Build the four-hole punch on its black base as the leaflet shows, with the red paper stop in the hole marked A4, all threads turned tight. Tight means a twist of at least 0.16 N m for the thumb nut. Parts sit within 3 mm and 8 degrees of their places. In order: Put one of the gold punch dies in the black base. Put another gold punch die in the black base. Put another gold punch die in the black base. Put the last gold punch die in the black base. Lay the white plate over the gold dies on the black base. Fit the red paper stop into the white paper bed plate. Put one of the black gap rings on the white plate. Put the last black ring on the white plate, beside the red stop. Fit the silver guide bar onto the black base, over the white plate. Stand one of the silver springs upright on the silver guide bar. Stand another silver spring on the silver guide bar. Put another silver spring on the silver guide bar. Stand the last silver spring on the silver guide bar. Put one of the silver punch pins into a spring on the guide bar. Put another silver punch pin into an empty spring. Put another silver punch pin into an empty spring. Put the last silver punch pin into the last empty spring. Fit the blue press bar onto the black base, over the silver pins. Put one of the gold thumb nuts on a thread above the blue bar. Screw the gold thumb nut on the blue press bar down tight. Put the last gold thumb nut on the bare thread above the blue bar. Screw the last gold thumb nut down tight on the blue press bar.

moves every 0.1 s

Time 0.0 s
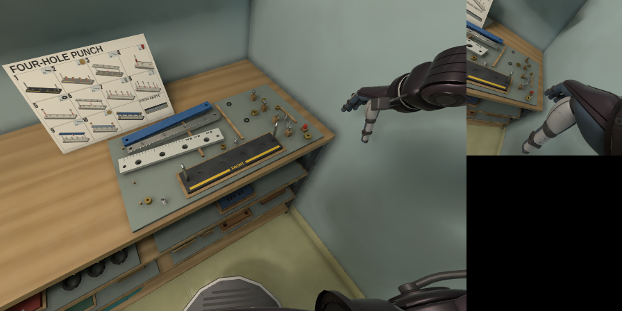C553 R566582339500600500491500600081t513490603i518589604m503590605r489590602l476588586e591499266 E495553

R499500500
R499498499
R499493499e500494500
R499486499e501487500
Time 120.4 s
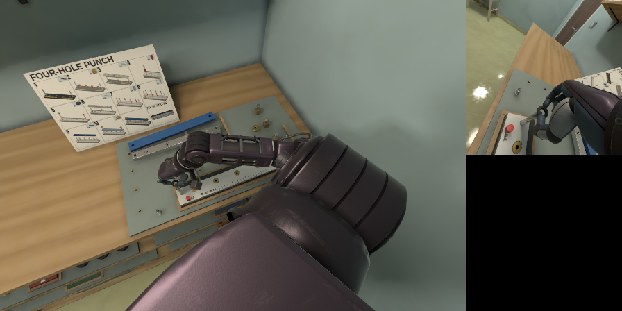C560 R452647311500600495400500500009t514524591i515553592m505537554r491535549l482534544e541606313 E452560

R499507499499500500500
R499507500493500500500
R499506501486500500500
R500504502481500500500
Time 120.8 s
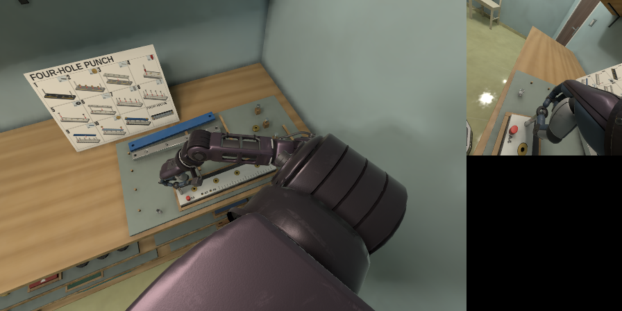C560 R452649311500599483400500500009t514524591i515553592m505537554r491535549l482534544e541606313 E452560

R499504502480500500500
R499504501480500500500
R499505500481500500500
R500505500488500500500
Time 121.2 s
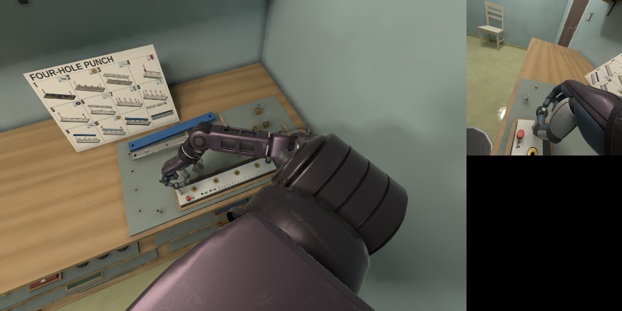C560 R452651311500591458400500500009t514524591i515553592m505537554r491535549l482534544e539605315 E452560

R500507499495500500500
R499511499
R499515499
R499519499
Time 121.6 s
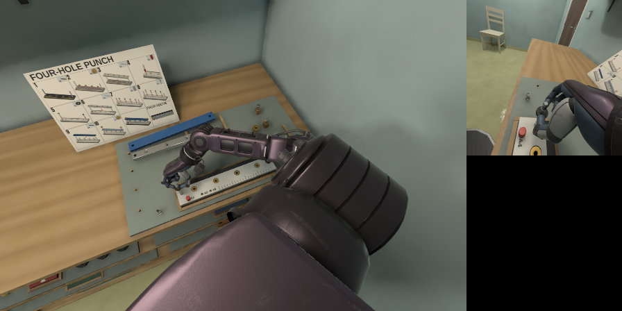C560 R452655311500590457400500500009t514524591i515553592m505537554r491535549l482534544e538606314 E452560

R499522499
R499524499
R500523499
R500519499
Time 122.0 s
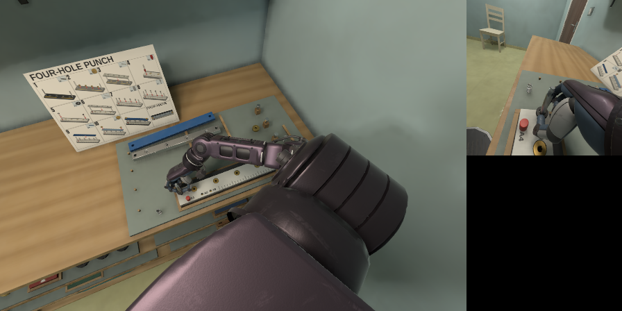C560 R452664311500590457400500500009t514523591i515553592m505537554r491535549l482534544e536608312 E452560

R500514499
R499509499
R499506499
hold
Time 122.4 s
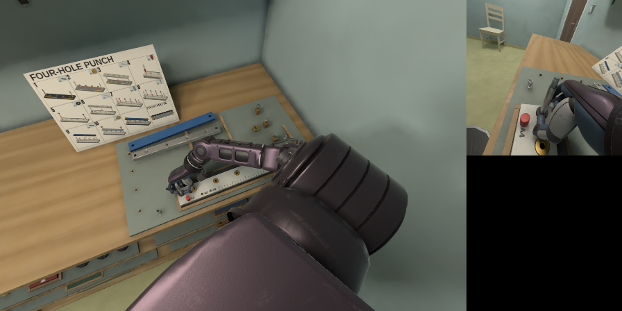C560 R452667311500590457400500500009t514523591i515553592m505537554r491535549l482534544e534609311 E452560

R499502499
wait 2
R499501499t500503499i500497498r500501499l500501500
Rt500501500i500499500l500501500
R500500499t500499500i500501500r500499500l500499500
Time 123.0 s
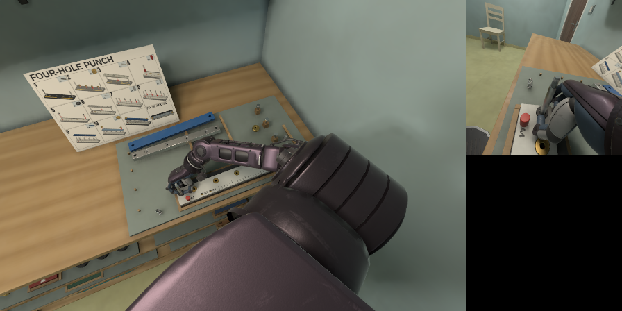C560 R452668311500590457400500500009t515523591i515553592m505537554r491535549l482534544e534610311 E452560

R499498500t500496500i500503500r500499500l500499500
R499493505t499494501i499506500
R498488512502500500500t499496500i499507500m500500504r500500502l501500503
R496485521507500500500m500500505
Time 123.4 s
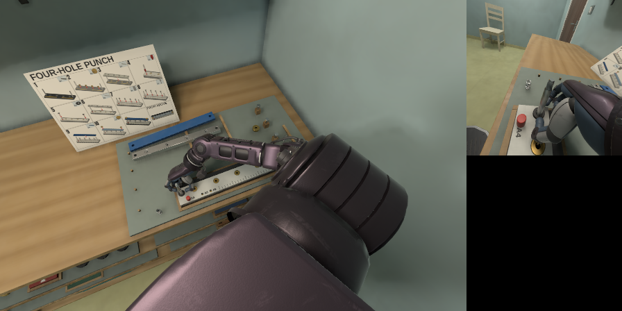C560 R452665313500590457400500500017t514518591i514558592m505537555r491534549l482533545e535609312 E452560

R493484528512500500500m500499506r500500505
R492486531514500500500m500500505
R492490529514500500500r500500504l500500501
R495499519510500499500r500500502l500500501
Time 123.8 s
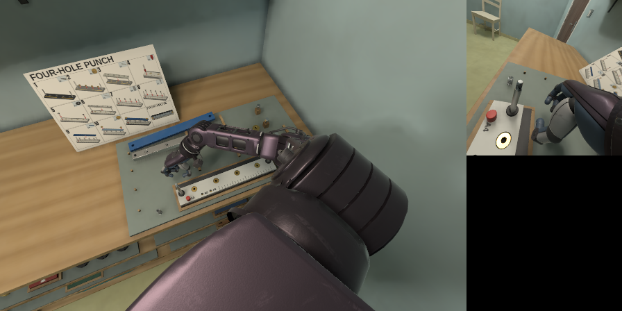C560 R449660325500596473400500499018t514518591i514561592m505537562r492534554l482533547e533606316 E452560

R498505510l500500501
R499505503502500500500r500500501l500500501
Rl500500501
Rl500500501
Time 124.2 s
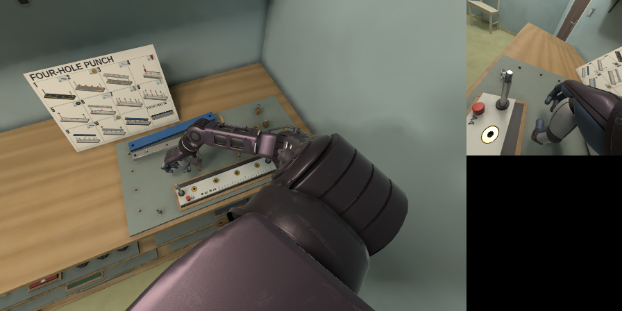C560 R448662328500597478400500500018t514518591i514561592m505537562r492534555l482533549e532605317 E452560

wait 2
Rt500500501i500501502m500500501
Rt501496506i500506508m499500510
Rt501486513i501517513m499511529
Rt501476512i502522511m499535540
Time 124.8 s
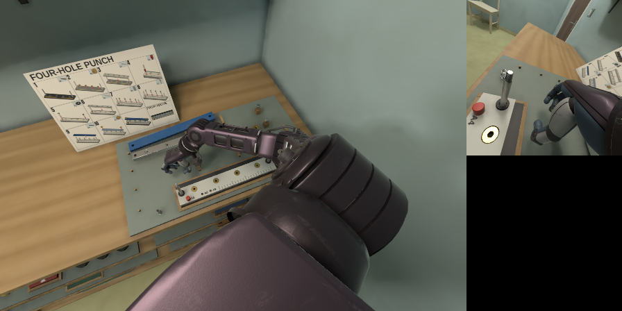C560 R448662328500597478400500500027t514514597i514568601m504537574r492534556l482533549e532605317 E452560

Rt500476506i505520504m501546532
Rt498485500i504508500m501541514
Rt498493499i504504499m501525502
hold
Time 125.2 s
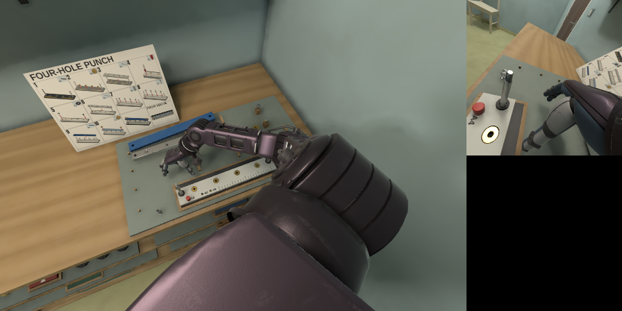C560 R448662328500597478400500500081t513490604i519587605m505585606r492534556l482533549e532605317 E452560

hold
hold
R500498499
R500491499e500492499
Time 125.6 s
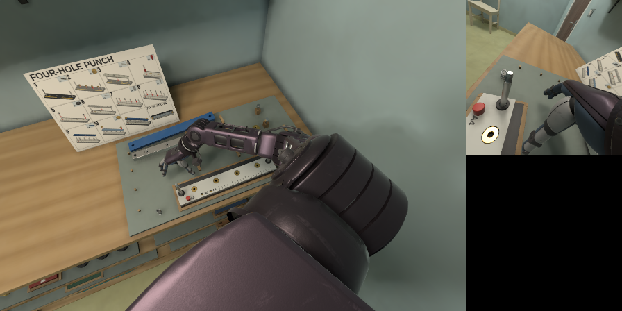C560 R448661328500597478400500499081t513489603i520589604m505590605r492534556l482533549e532606317 E452560

R500482499e500483499
R499476499e500477499
R499476499e500477500
R499481499e499480499
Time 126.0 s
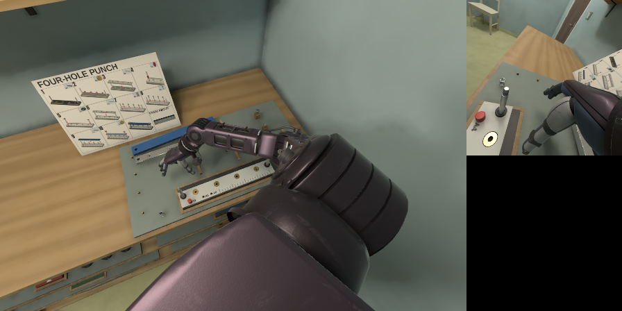C560 R448661328500597478400500499081t513489603i520589604m505590605r492534556l482533549e532607317 E452560

R500489500e499487499
Re500495499
hold
hold
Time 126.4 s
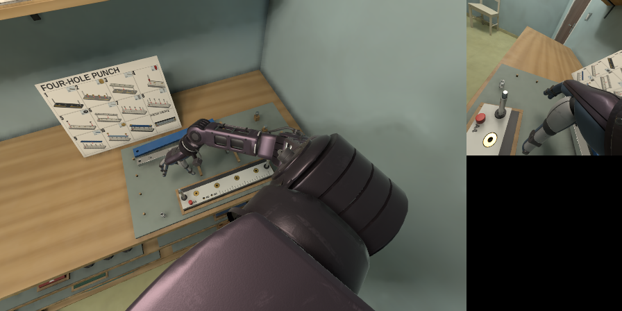C560 R448662328500597478400500500081t513489603i520589604m505590605r492534556l482533549e532606316 E452560

R499499499
hold
R499500502501503500500t500512502i500490501m500489500l500499501
R498502508502509500500t500514502i500488501m500488500
R497503514503514500500t500512501i500488500m500489500
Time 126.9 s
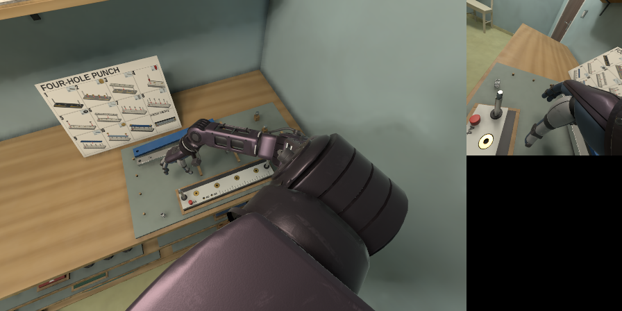C560 R448663330499598479400500507067t513499605i520578606m505580605r492534556l482533550e532606316 E452560

R496504517504517500500i500490500m500488500
R496504518504519499500t500507500i500496500m500495500l501500500
R496504519504520499500t500503499i500496500m500495500
R496504518504519499500t500501498i500497500m500497500
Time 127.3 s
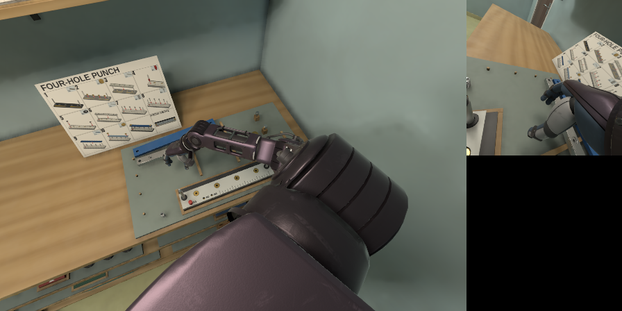C560 R446664338495599485405500532052t513507605i520571606m505572606r492534556l482533550e531608313 E452560

R496504518505519498500t500495500i500498500
R496504518505519498500t500503500i500495500m500494499r500500498l500501498
R495504519505520498500t500499500i500500499m500499500r500499500l500501500
R495505518504519497500t500506500i500499500m500499500r500500499l500500499
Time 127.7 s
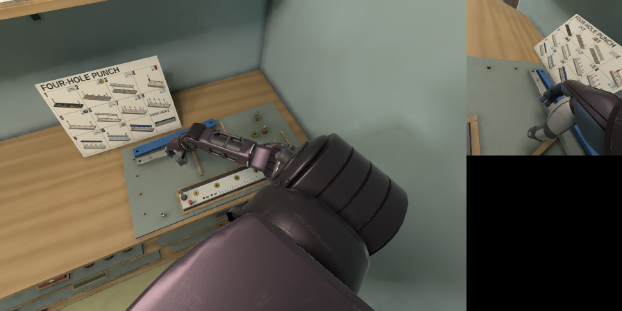C560 R445666346494599492416500555049t513506605i520568605m505568605r492533555l482533549e527612309 E452560

R495505518504519497500t500500499i500502500m500502500r500500501l500500501
R495504519504519497500t500502499
R495504519504519497500t500499500i500499500m500499500
R495504519504519497500t500501500i500501500m500501500
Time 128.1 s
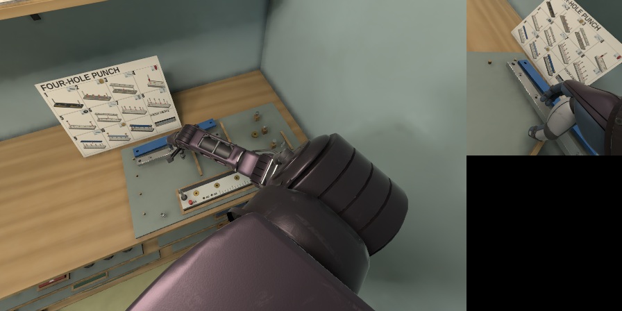C560 R443668354497600497433500574048t513508605i520569605m505568605r492534556l482533550e519614305 E452560

R495505519503520496500i500501500m500501500
R495506518503519496500t500502500i500501500m500501500
R495506518503519496500
R495508516503517496500
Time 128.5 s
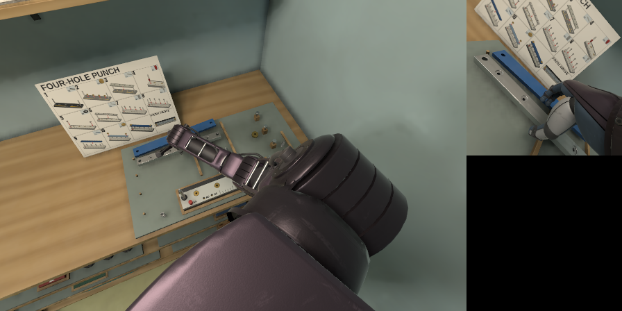C560 R442671361501600501454500589048t513509605i520570605m505570605r492534556l482533550e509615303 E452560

R496510512502513497500
R497510506501508498500
R499506502
hold
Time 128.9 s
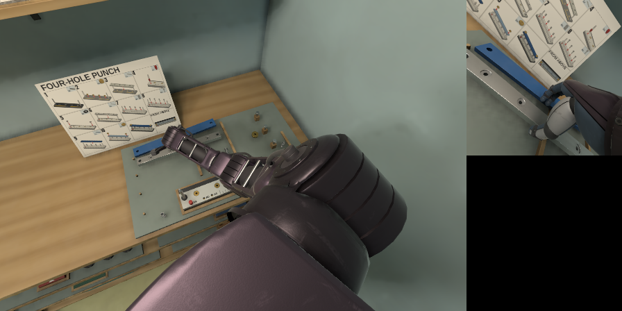C560 R441674364504600501464500593047t513510605i520570605m505569605r492534556l482533550e501613303 E452560

hold
hold
R500506500t500505500i500495500m500495500
R500512501500500499500
R500514500i500495500m500495500
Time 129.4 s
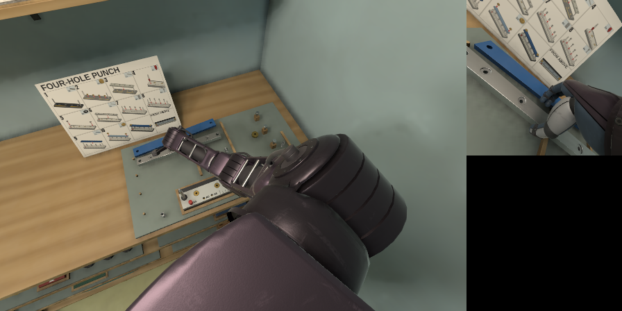C560 R441676364504600501464500593041t513513605i520566605m505566605r492534556l482533550e500613303 E452560

R500512500t500504500i500495500m500495500
R500508499t500504500i500495500m500495500
R500504499t500504500i500495500m500495500
Rt500505500i500495500m500495500
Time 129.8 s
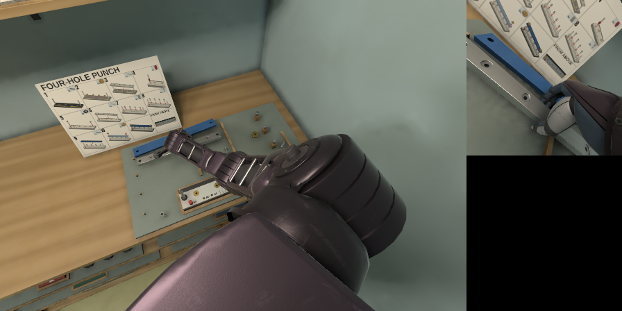C560 R441680365505600501464500593031t513517605i520560605m505560605r492534556l482533550e498612304 E452560

Rt500505500i500495500m500495500
Rt500505500i500495500m500495500
Rt500502500i500499500m500499500
Rt500509498i499496499m500497499r500500499l500500499
Rt501516496i499493498m500494497r500500497l500500498
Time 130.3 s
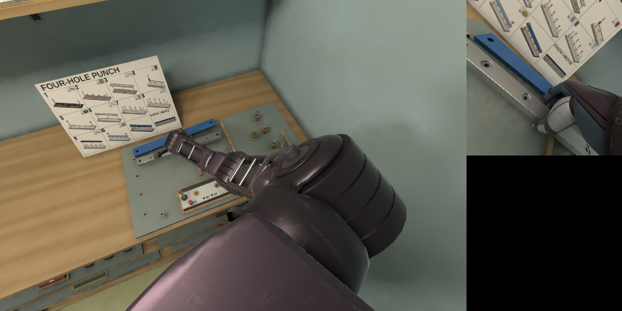C560 R441680365505600501464500593024t513520605i520557606m505557606r492534555l482533550e498612304 E452560

Rt501519494i499491497m500491496l501500498
R500500499l501500498
Rt502519494i499489497m499490497r500500498l501500498
Rr500500498
Rr500500498l500500498
hold
R500498499r500500498l500500498
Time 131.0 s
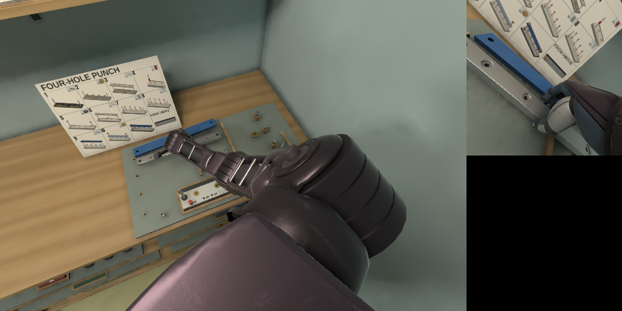C560 R441680365505600501463500593023t513521604i520556605m505556605r492534551l482533546e498612304 E452560

R500497499
R500496499
R500494499r500501498l500501499
R499492499
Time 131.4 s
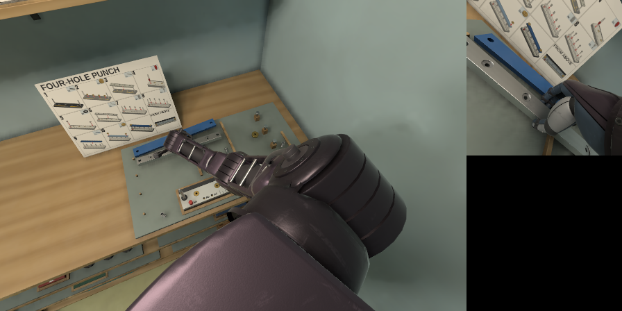C560 R441679364505600501463500593023t513521605i520556605m505556606r492534549l482534544e499612303 E452560

R500490498
R501487498
R505482495
R512478490t501519494m500491496r500501499l500501499
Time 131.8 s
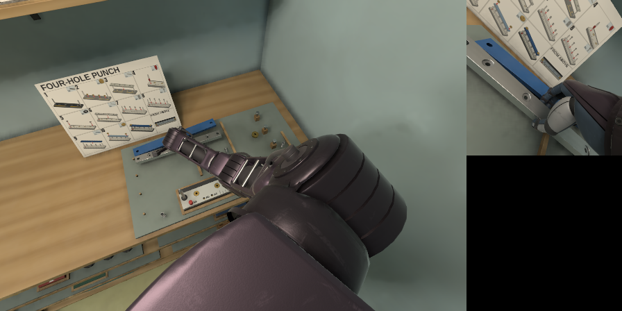C560 R442675364505600501463500593023t513521605i520556605m505556606r492534548l482534544e501613303 E452560

R521477483
R530478476500500501500
R536477471500499501500e549512484
R540478468e552509483
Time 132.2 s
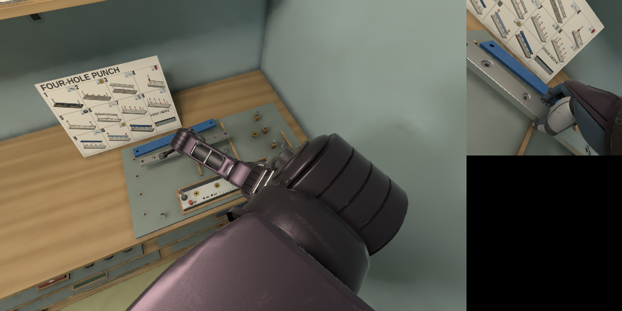C560 R450668357504600502463500593023t513521604i520556605m505556605r492535547l482535543e517618297 E452560

R541478467500499501500e551505482
R542479466499500501500e550501479
R541478467499500501500e548497479
R541478467e548494479
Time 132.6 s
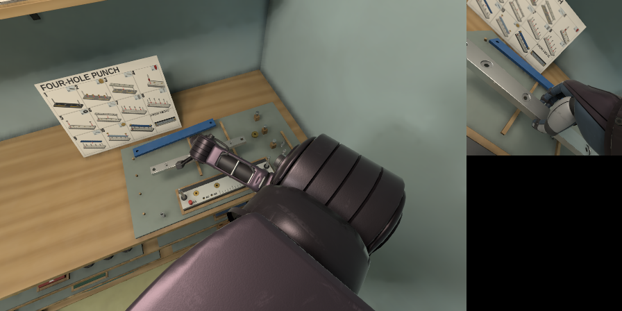C560 R468659344502600501463499593023t513521604i520556605m505556605r492535547l482535543e536619289 E452560

R542479467499499501500
R541480468
R537483472
R532487475500500500500
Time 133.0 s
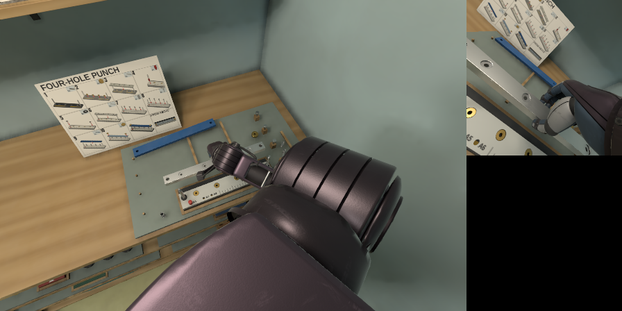C560 R482652333500600501462500592023t513521604i520556605m505556605r492535547l482535543e553615281 E452560

R523494481
R513501488
R505506495
R501507498
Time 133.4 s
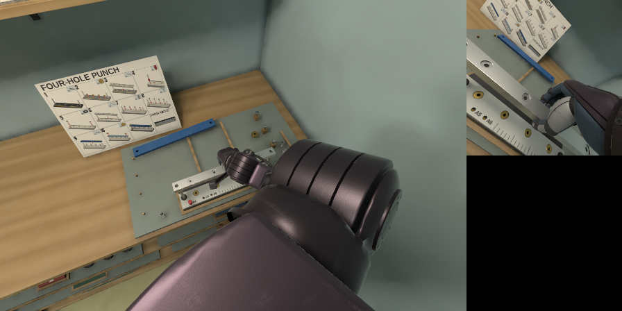C560 R490651327500600501462499592023t513521604i520556605m505556605r492535547l482535543e560612276 E452560

R499505499
R499502499
hold
hold
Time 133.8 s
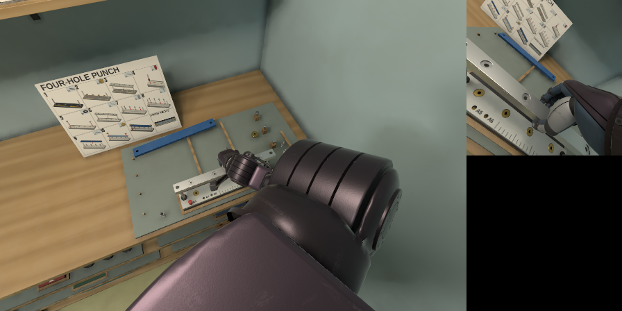C560 R490653327500600501462500592023t513521604i520556605m505556605r492535547l482535543e560612275 E452560

hold
R499499500
R499501501501500501500
R499502501
R499503500
R499504500
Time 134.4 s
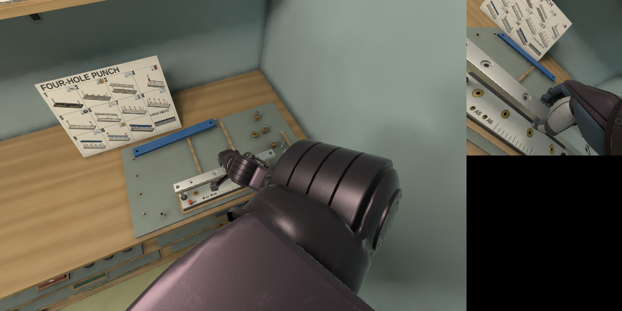C560 R490654327499600501462498592023t513521604i520556605m505556605r492535547l482535543e560612274 E452560

R499505499
R499504499
R499504499
R499504500
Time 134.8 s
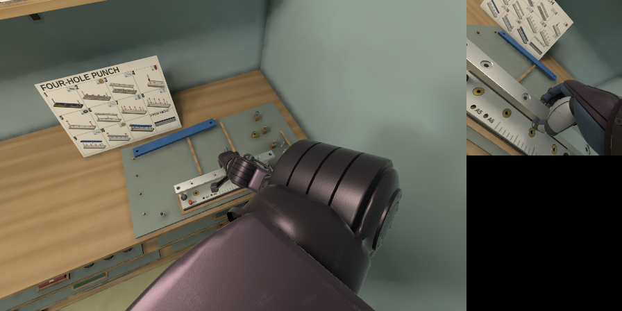C560 R490656327499600501462498592023t513521604i520556605m505556605r492535547l482535543e560612274 E452560

R499505500
R499504499
R499504499
R499504499
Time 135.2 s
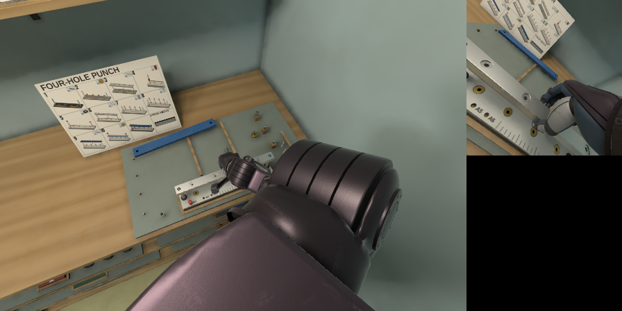C560 R490658327499600501462499592023t513521604i520556605m505556605r492535547l482535543e560612273 E452560

R499504499
R499503499
hold
hold
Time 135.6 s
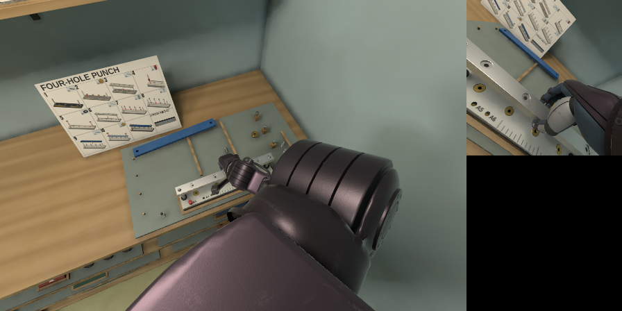C560 R490660327499600501462498592023t513521604i520556605m505556605r492535547l482535543e559612273 E452560

hold
R499504500
R499510500
R499516499
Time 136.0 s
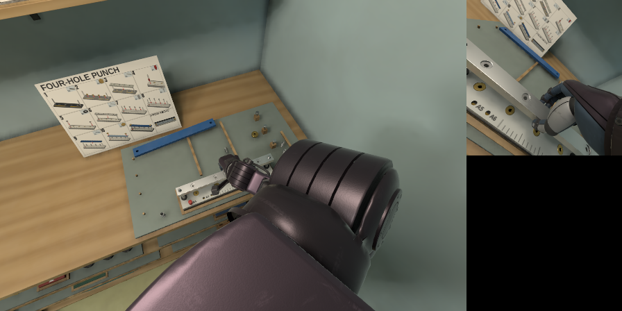C560 R490661327500600501462499592023t513521604i520556605m505556605r492535547l482535543e559613273 E452560

R500518499e498501499
R500520499e497502499
R499520500e496502499
R499516500e496502498
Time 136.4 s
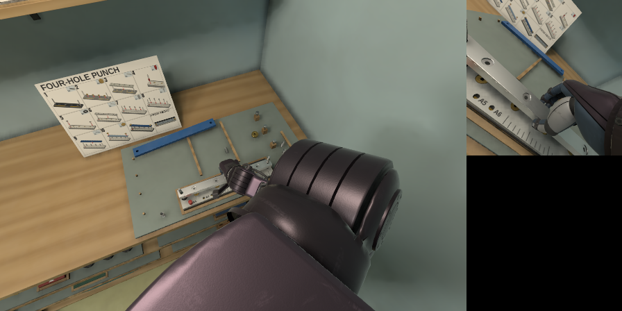C560 R490670327499600501462498592023t513521604i520556605m505556605r492535547l482535543e557614272 E452560

R500511499e497501499
R500506499e499501499
R499503499e499501500
R499501499e500501500
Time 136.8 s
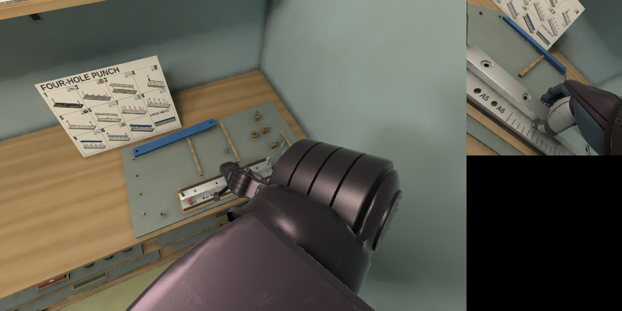C560 R490674327499600501462498592023t513521604i520556605m505556605r492535547l482535543e556614271 E452560

Re500500501
hold
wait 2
R499500500t501510498i499495499m500495498
R499499500t500499500i500499500m500499500
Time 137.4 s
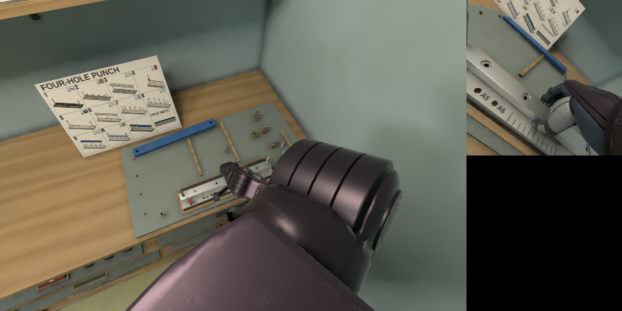C560 R490674327499600501462498592024t513520605i520556606m505556605r492535547l482535543e556614271 E452560

R500498500t500498500i500502500m500502500
R500496501t500496500i500504500m500504500
R499490505t500496500i500507500m500506500r500500501l500500501
R498483512i500505500m500505500r500499505l500498504
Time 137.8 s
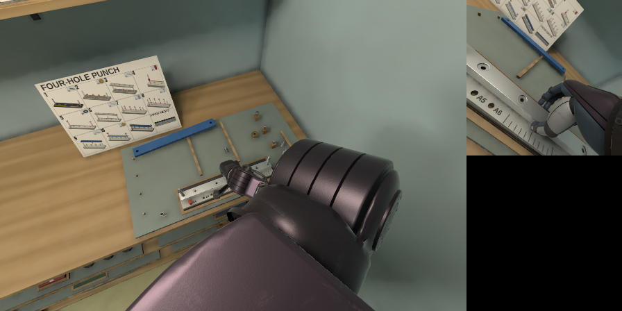C560 R490672329499600501462498592034t513514605i520562606m505561605r492535548l482535543e557614272 E452560

R498479524r500499504l500499503
R498481532499500500500l501498504
R498491528t500502500r500500502l500500502
R498501517499500499500l500500502
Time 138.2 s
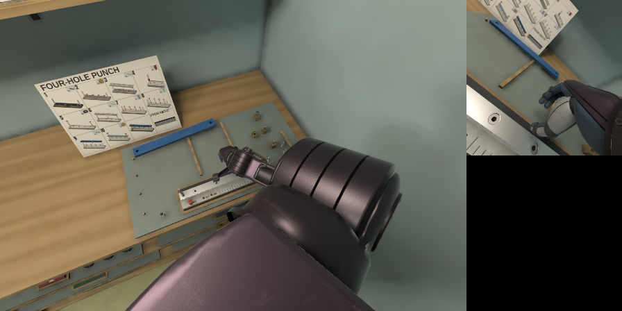C560 R490666339499600500462499592036t513515605i520563606m505563605r492534552l482533547e557613281 E452560

R499504507l500500501
Rr500500502l500500501
Rl500500501
R499500500
R499500500r500500502l501499502
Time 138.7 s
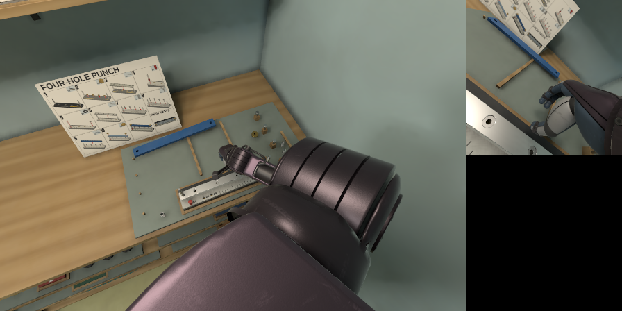C560 R490667340500600500462500592035t513516605i520563606m505563605r492534554l482534549e556613283 E452560

Rl501499501
hold
R498500499
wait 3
Ri499501500m500499500
